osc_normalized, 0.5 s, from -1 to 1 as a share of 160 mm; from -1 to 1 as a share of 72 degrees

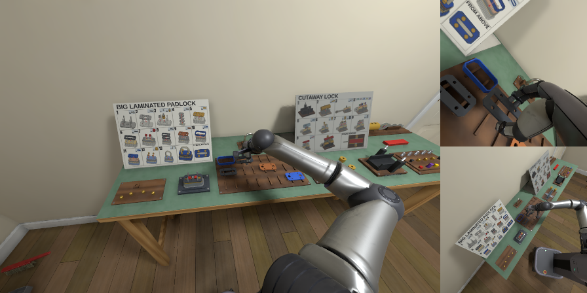R 462 -393 78, 0 0 -100, 90 -44 0, 35, tips 13 16 104, 20 63 105, 5 64 105, -8 36 47. Base. Head -32 40. Camera 122 -48 543, 65 -41 -64, -53 -85 0

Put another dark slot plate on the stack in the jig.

[0.149, 0.677, 0.068, -0.003, 0.000, 0.006, 0.50, 0.000, 0.000, 0.000, 0.000, 0.000, 0.000, 0.000, 0.000, 0.000, 0.000, 0.000, 0.000, 0.000, 0.000, 0.000, 0.000, 0.000]
